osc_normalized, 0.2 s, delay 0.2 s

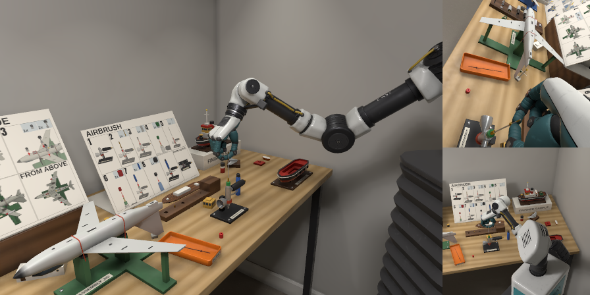R 577 -317 189, -8 5 -100, 82 58 -3, 0, tips 18 37 107, 19 52 108, 6 44 67, -10 42 60, -21 40 55. Base. Camera 641 625 538, -5 -95 -31, -100 5 0

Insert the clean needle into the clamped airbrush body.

[0.001, 0.000, -0.113, 0.000, 0.000, 0.000, 1.00, 0.000, 0.000, 0.000, 0.000, 0.000, 0.000, 0.000, 0.000, 0.000, 0.000, 0.000, 0.000, 0.000, 0.000, 0.000, 0.000, 0.000, 0.000]
